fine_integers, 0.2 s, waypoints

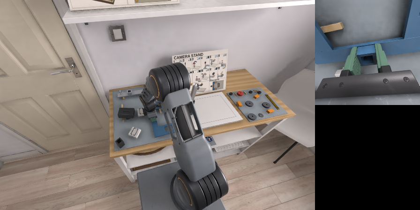R 498 47 30, 0 -14 -99, -100 5 0, 32. Base. Head -15 50. Camera 14 147 737, 62 -17 -77, -26 -97 0
49847,4677,3024,20977,-22037,1467,3195,0,0,0,-2609,8715

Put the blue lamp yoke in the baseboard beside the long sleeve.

49745,3297,7301,20951,-22026,1358,0,-23,0,-10,-2595,8715
